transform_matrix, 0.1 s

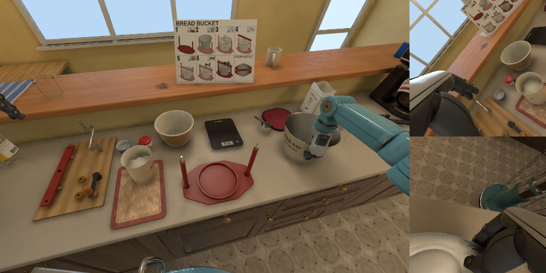R 565 -388 123, 50 -14 -86, -82 23 -52, 7, tips 16 35 124, 21 56 125, 4 57 125. L 292 438 424, 0 0 -100, -100 0 0, 96, tips 15 12 123, 24 -105 124, 6 -106 125. Base. Head 5 46. Camera 104 7 643, 70 6 -72, 8 -100 0
right matrix: -0.273 -0.823 0.498 0.565 -0.962 0.233 -0.141 -0.388 0.000 -0.518 -0.855 0.123; gripper: 0.007; thumb: 0.016 0.035 0.124; index: 0.021 0.056 0.125; middle: 0.004 0.057 0.125
left matrix: 0.000 -1.000 0.000 0.292 -1.000 0.000 0.000 0.438 0.000 0.000 -1.000 0.424; gripper: 0.096; thumb: 0.015 0.012 0.123; index: 0.024 -0.105 0.124; middle: 0.006 -0.106 0.125
base: 0.000 0.000 0.000
head: 0.081 0.799

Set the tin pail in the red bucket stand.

right gripper: 0.000; thumb: 0.016 0.039 0.124; index: 0.021 0.051 0.125; middle: 0.004 0.052 0.125
left matrix: 0.000 -1.000 0.000 0.291 -1.000 0.000 0.000 0.438 0.000 0.000 -1.000 0.424; index: 0.023 -0.106 0.124
